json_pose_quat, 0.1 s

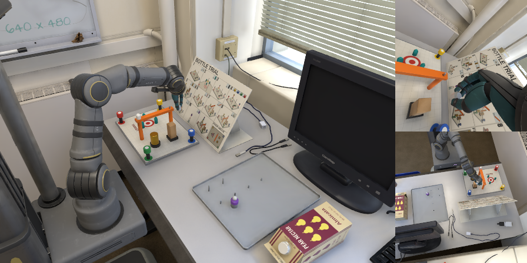R 500 254 907, 0 0 -100, 65 76 0, 13, tips 13 27 104, 20 52 105, 5 52 105. Base. Camera 18 -670 1541, 43 68 -60, 84 -54 -1
{"arm": {"position": [0.500, 0.254, 0.907], "rotation": [0.002, 0.349, 0.937, 0.000], "gripper": 0.013, "thumb": [0.013, 0.027, 0.104], "index": [0.020, 0.052, 0.105], "middle": [0.005, 0.052, 0.105]}, "base": [0.000, 0.000, 0.000]}

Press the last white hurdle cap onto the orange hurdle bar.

{"arm": {"position": [0.494, 0.309, 0.910], "rotation": [-0.002, 0.279, 0.960, 0.000], "gripper": 0.000, "thumb": [0.014, 0.039, 0.100], "index": [0.019, 0.046, 0.103], "middle": [0.005, 0.046, 0.103]}}
